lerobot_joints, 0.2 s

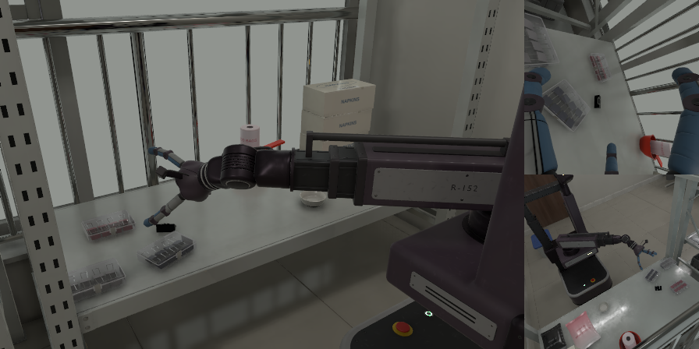R joints -51 27 48 -45 -41 113, 577 476 191, 84 30 -46, 51 -74 44, 142, tips 0 -94 139, 82 47 139, -82 47 139. Torso joints 224. Camera -299 784 636, 77 -49 -41, -54 -84 0
{"j1.pos": -51.4, "j2.pos": 26.9, "j3.pos": 48.2, "j4.pos": -45.4, "j5.pos": -40.9, "j6.pos": 113.3, "grip.pos": 100, "thumb_x.pos": 0.0, "thumb_y.pos": -94.3, "thumb_z.pos": 138.6, "index_x.pos": 81.6, "index_y.pos": 47.0, "index_z.pos": 139.3, "middle_x.pos": -81.6, "middle_y.pos": 47.0, "middle_z.pos": 139.3, "t1.pos": 223.8}

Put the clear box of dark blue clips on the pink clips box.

{"j1.pos": -51.4, "j2.pos": 26.9, "j3.pos": 48.2, "j4.pos": -45.5, "j5.pos": -40.9, "j6.pos": 113.4, "grip.pos": 100, "thumb_x.pos": 0.0, "thumb_y.pos": -95.0, "thumb_z.pos": 139.2, "index_x.pos": 81.9, "index_y.pos": 47.1, "index_z.pos": 139.1, "middle_x.pos": -81.9, "middle_y.pos": 47.1, "middle_z.pos": 139.1, "t1.pos": 195.9}
